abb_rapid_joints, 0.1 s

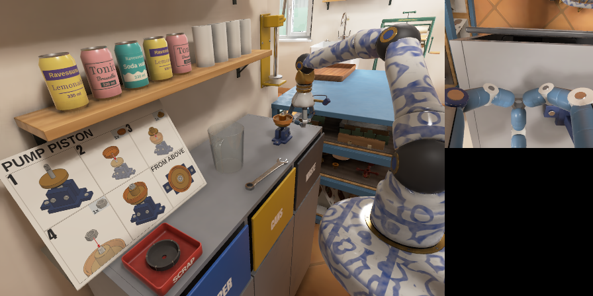R joints 67 49 48 77 -38 68 -83, 489 -350 31, 1 -1 -100, 39 92 -1, 12, tips 0 -14 131, 12 7 132, -11 6 132. Torso joints 510. Base. Camera 62 588 485, 61 -64 -48, -75 -66 -8
MoveAbsJ [66.7,49.4,47.8,77.4,-37.7,68.3,-82.7], vmax, fine, tool0;
g_MoveTo 11.7;
Set_thumb [0.0,-14.5,131.3];
Set_index [12.1,6.9,131.7];
Set_middle [-11.5,6.4,131.7];
Set_torso [509.7];
Set_base [0.0,0.0,0.0];

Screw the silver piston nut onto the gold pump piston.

MoveAbsJ [66.6,46.8,50.5,74.5,-36.3,74.3,-90.3], vmax, fine, tool0;
g_MoveTo 0.0;
Set_thumb [0.0,-3.4,123.3];
Set_index [-4.9,-2.1,117.7];
Set_middle [4.5,-2.6,117.7];
Set_base [0.1,0.1,0.0];
